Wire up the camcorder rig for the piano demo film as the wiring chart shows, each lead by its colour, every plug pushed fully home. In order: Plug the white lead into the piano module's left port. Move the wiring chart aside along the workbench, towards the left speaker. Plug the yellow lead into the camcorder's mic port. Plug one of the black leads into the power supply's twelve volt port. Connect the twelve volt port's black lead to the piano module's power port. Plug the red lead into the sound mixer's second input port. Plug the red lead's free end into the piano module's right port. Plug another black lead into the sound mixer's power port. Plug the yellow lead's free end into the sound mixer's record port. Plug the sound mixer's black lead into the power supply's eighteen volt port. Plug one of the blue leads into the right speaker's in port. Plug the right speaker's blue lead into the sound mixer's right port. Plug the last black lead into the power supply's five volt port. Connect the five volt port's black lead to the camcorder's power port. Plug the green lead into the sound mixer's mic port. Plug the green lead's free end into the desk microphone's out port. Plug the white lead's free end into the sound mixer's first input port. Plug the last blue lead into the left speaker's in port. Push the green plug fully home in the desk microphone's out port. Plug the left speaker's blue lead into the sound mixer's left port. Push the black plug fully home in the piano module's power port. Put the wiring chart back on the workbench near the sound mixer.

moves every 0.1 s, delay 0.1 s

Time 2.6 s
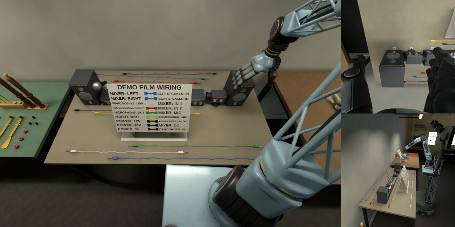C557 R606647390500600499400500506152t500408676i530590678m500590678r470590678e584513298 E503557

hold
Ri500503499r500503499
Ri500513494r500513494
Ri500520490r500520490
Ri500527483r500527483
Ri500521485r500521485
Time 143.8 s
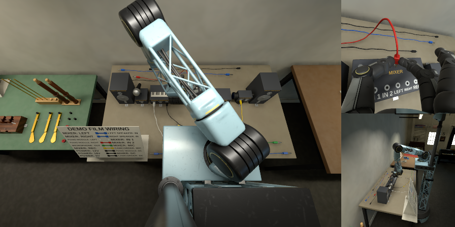C569 R532741393535559573594474477006t500480675i530594676m500510677r470595676e476590360 E500569

R493507466513506513500
R496511471511505511500e491538502
R497513479509504509500e491535501
R498512486507502507500
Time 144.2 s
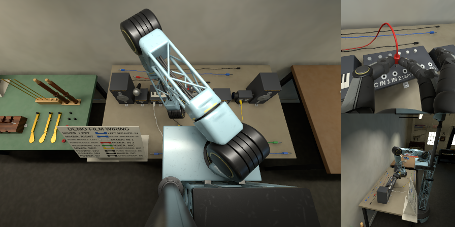C569 R529744381531552579594494467006t500480675i530594676m500510677r470595676e473603361 E500569

R500510493504501505500
R500506497t500527487m500462476r500499500
R500503499501500501500t500522490i500497502m500469482r500496502
Rt500517493i500494503m500476488r500494502
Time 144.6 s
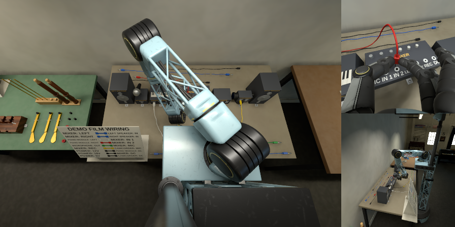C569 R529747379530550581594500465006t500480675i530594676m500510677r470593677e473609361 E500569

Rt500513495i500496502m500481491r500497501
Ri500500499r500501500
R501501500i500503499r500503499
R501503500500500499500
R501507501499500498500i500502499r500502499
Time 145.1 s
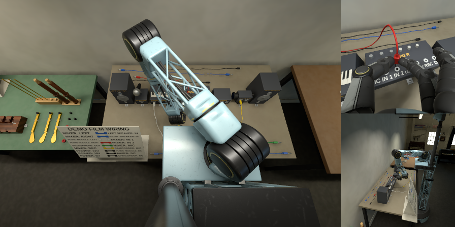C569 R529748379530550581594501466007t500479676i530591677m500510677r470592677e473610361 E500569

R501510501499500498500
R502511500
R502510499500500499500
R501509500
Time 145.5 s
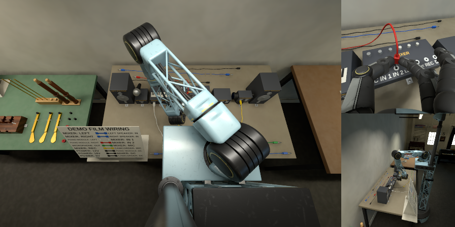C569 R530752379531550581594498466007t500479676i530593677m500510677r470593677e473615362 E500569

R500509500
R500508500
R500505500
R500503500
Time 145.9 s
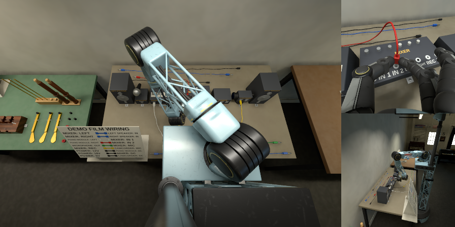C569 R530755379531550581594497466007t500479676i530593677m500510677r470593677e473618362 E500569

hold
hold
hold
R500503500
R500505500
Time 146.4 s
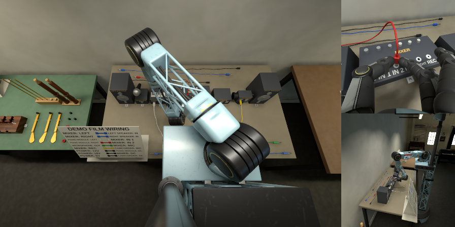C569 R530756380531550581594497466007t500479676i530593677m500510677r470593677e473619362 E500569

R501506500t500516494i500501500m500478489r500501500
R501507500t500519492m500474486
Rt500521490m500470483
R500502500t500524489m500466480
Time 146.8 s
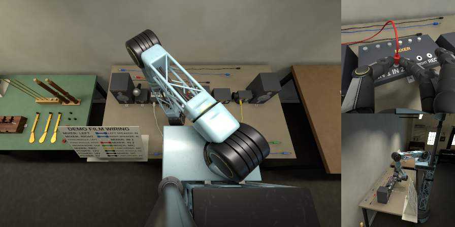C569 R530758379531550581594498466007t500480676i530594676m500510677r470595677e473621362 E500569

Rt500527487m500463477
Rt500529485m500459473
hold
R500504500
R500506500e497505498
R500509501
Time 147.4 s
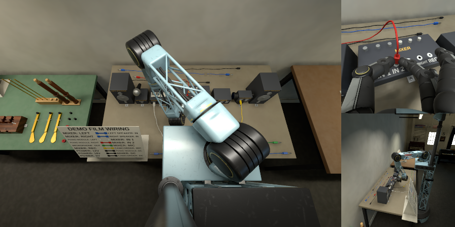C569 R530759380531549581594498466006t500480675i530594676m500510677r470594677e472622362 E500569

R500513501
R501513501
R501509500
R500507500
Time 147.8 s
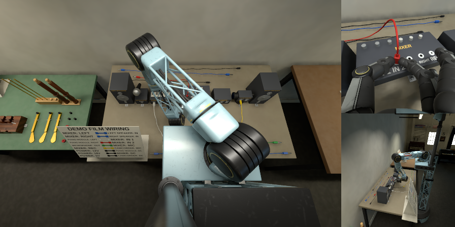C569 R530761380531549581594498466006t500480675i530594676m500510677r470594677e472624362 E500569

hold
hold
hold
R501503501
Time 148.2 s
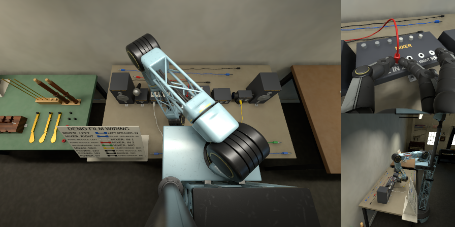C569 R530761380531549581594498466005t500481674i530594676m500510677r470594677e472625362 E500569

R501500501t500521491m500468482
R500498504t500502499m500493497
Rt500494502m500505502
Rm500505502
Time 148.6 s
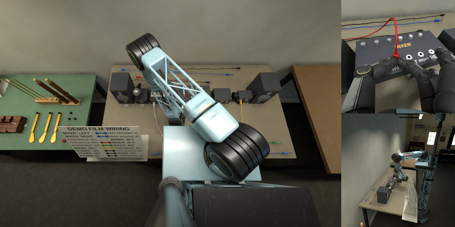C569 R530761379531550581594497466000t500486672i530594677m500506675r470594677e472624362 E500569

Rt500493502m500505501
hold
Rt500493501m500504500
Rt500493501m500504500
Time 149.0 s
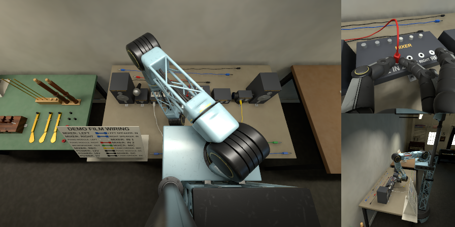C569 R530761379531550581594497466007t500481674i530594677m500511677r470594677e472624362 E500569

Rt500494501
Rm500501500
R500499499t500499501i500511494m500503501r500511494
R499496498t500501501i500517491m500505501r500517491
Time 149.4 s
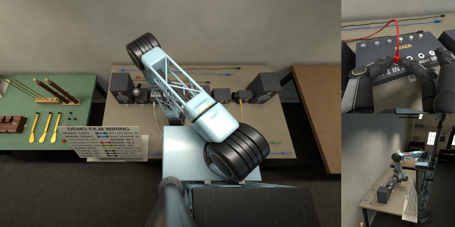C569 R530761380531550581594497466016t500475675i530595676m500514677r470595676e472624362 E500569

R499492496t500499501i500517490m500508501r500520488
R498483493i500516489r500516489
R497473492t500500501i500514490r500513490e494474495
R496463493498499498500i500510492r500509493
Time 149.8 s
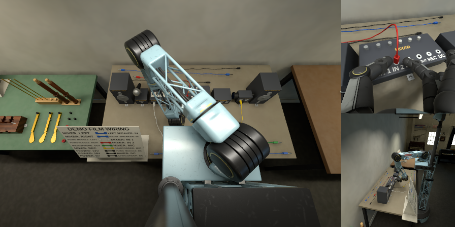C569 R529754377531550581594497466024t500474676i530619662m500522678r470619662e471617361 E500569

R497458495497498496500i500506495
R498456499495495494500r500502498
R499458504493493492500e501444488
R498461508491491490500r500501499e502442484
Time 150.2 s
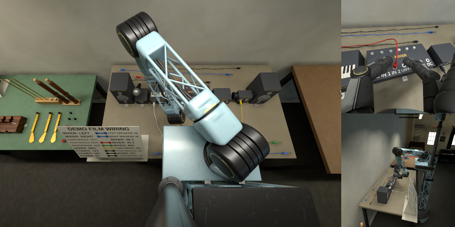C569 R528738376530553579595489472024t500475676i530625657m500523678r470623658e471601358 E500569

R496465510490490489500r500503497
R493469512489490489500
R490472514488490489500
R485476515488489489500
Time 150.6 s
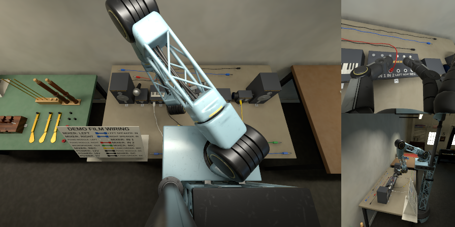C569 R526724380527561575595471489024t500475676i530625657m500523678r470622659e473576351 E500569

R481479516488489490500
R476483518488489491500
R472486520488488492500e501467473
R467491522487488492500e497475474
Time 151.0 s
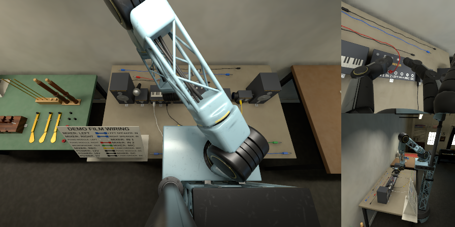C569 R515715389524571567588456515024t500475676i530625657m500523678r470622659e476553338 E500569

R461495523487487493500e495482477
R457500524487487495500e493490482
R456503525488486496500e490498486
R454507526488486498500
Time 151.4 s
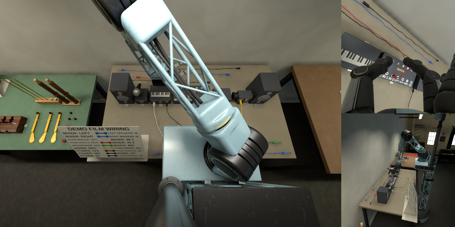C569 R497715399518580557579454541024t500475676i530625657m500523678r470622659e473549329 E500569

R453510526488486499500
R453513527489486500500
R454516526490485502500
R456519526490485504500
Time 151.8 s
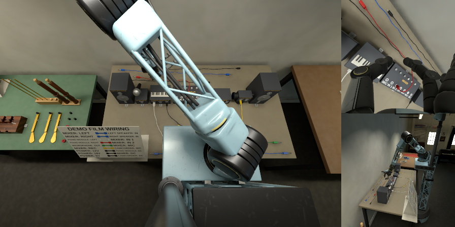C569 R479720409509588547569460561024t500475676i530625657m500523678r470622659e469552329 E500569

R458521527490485505500r500504496
R461522526491485506500
R464523524492486508500
R468525524493486509500
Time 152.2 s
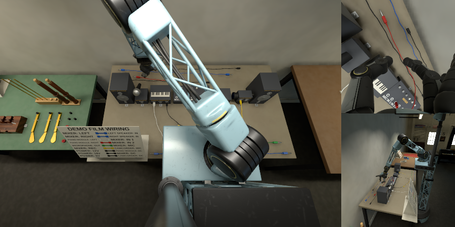C569 R459731420493594532553476581024t500475676i530625657m500523678r470622659e479562347 E500569

R471526524494486510500
R473528523495485511500e550535551
R476530522495485512500e551542549
R477533521495484513500e558550550
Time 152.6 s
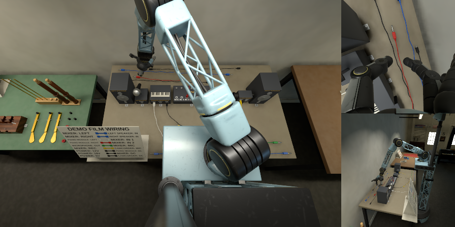C569 R446743430475595521536489593024t500475676i530625657m500523678r470622659e494577367 E500569

R483533520496485513500
R488529515497487513500
R492526511498489512500
R496521508499491510500
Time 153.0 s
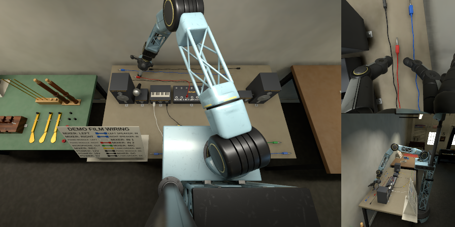C569 R439756436457590508516499599024t500475676i530625657m500523678r470622659e513599381 E500569

R498514505500494508500
R500507502500497505500
R501503501
R500501500
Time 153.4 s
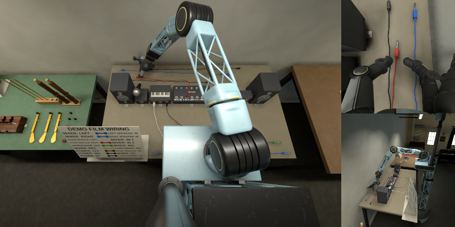C569 R438760437451587505510500600024t500475676i530625657m500523678r470622659e521607384 E500569

hold
hold
hold
R502505500500501500500t500503499m500499500r500503497
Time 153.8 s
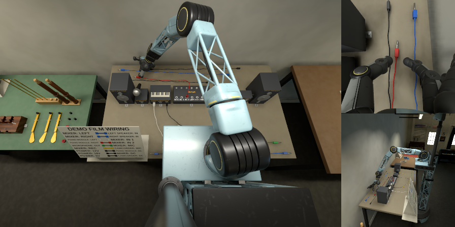C569 R438760437451587505510500599024t500475676i530625657m500523678r470622659e522608384 E500569

R504512499500502500500t500506499m500496500
R506519499500504500500
R507522500500504500500t500504500m500496500r500503497
R506523499500503500500t500505498i500498502m500492497r500502498
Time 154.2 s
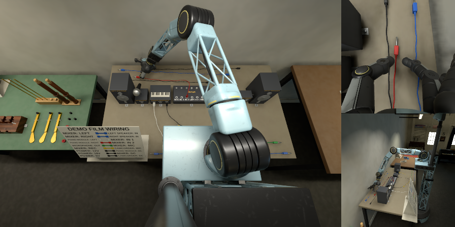C569 R440767437451587507514500599015t500480675i530625657m500519678r470621660e523613385 E500569

R504519500500502501500t500508497i500495504m500488495
R502514499t500504498i500497503m500493497r500503497
R501508500t500496501i500500499m500505502r500505496
R500504499t500490502i500503497m500513504
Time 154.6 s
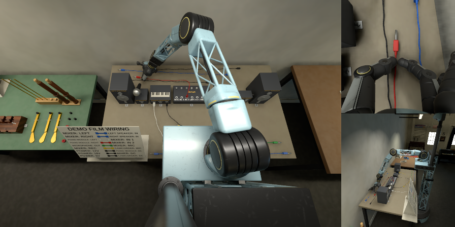C569 R441773437450586508516501599003t500484674i530622659m500511675r470621661e525620386 E500569

R500501498i500502498
R499500497t500492502i500503497
R498501497t500493502
R494501498t500494502i500505496
